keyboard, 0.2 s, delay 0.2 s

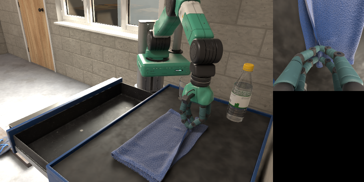R 202 419 594, 0 100 0, -76 0 65, 0, tips 19 -2 147, 18 7 148, -18 9 148, -18 -7 148. Camera 572, 1 45 89, 100 -2 0

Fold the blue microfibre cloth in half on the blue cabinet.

> d6 r2 s5 z37 thumb 0 -10 0 index 0 11 2 middle 0 14 1 ring 0 -14 1
